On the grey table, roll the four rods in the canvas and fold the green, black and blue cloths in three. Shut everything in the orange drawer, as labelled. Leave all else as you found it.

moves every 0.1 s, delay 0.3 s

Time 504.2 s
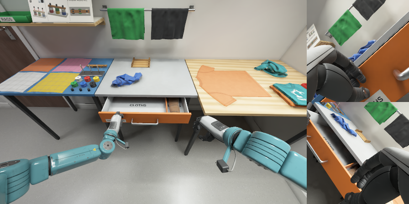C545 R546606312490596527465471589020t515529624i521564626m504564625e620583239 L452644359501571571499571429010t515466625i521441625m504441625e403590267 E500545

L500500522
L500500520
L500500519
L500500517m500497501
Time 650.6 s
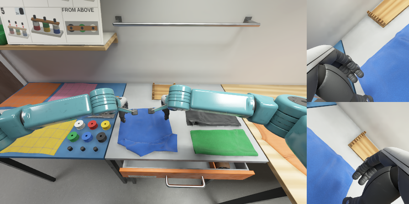C545 R515608339501600500495500600037t515521624i521573625m504573625e587557294 L466609336500600500506500400037t515479625i521428625m504427625e399562285 E500545

R500502500 L500502500
R499511500 L499510500
R499521501501499500500 L498520500501500500500
R499525502 L498525501
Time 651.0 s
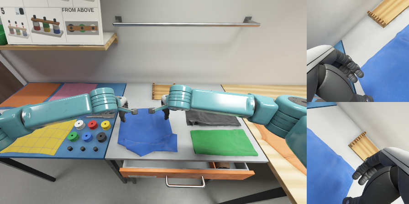C545 R515608339500600500495500600037t515521624i521573625m504573625e587558294 L466609337500600500506500400037t515479625i521428625m504427625e399562285 E500545

R499525501501499500500 L498525500501499500500
R499522501e497508498 L498522500
R499519501501500500500 L499519500501499500500
R499515501501500500500 L499516501
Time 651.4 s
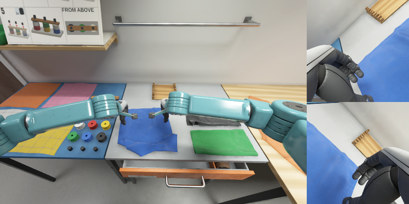C545 R514616340500600501494499600037t515521624i521573625m504573625e586562293 L466616337500600500506500400037t515479625i521428625m504427625e399565284 E500545

R500513500 L499513500
R500511500 L500510500
R500509500 L500509500
R500505500
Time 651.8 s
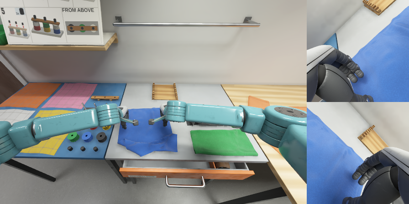C545 R514624340500600502493498600037t515521624i521573625m504573625e585565292 L465624337500600501507501400037t515479625i521428625m504427625e399569282 E500545

L500501500
hold
hold
R500501500 L500501500
